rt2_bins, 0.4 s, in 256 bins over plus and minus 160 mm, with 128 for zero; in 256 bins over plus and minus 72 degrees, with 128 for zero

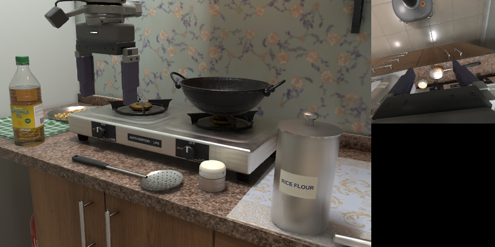R 470 148 1087, 3 2 -100, 1 100 2, 94. Camera 16 -292 1201, 83 50 -26, 52 -85 2

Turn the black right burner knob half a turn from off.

0 185 117 92 137 114 125 63
